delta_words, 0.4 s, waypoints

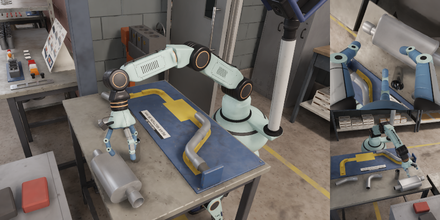R -116 614 705, 14 93 -35, -47 37 80, 90, tips 0 -69 148, 39 24 149, -38 23 149. Base. Camera 748, 2 53 85, 100 -4 0

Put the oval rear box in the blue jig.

R left 27 down 57 near 22 tipnear 1 ccw 5 open 52t500487499i532518498m468518498 B500500500
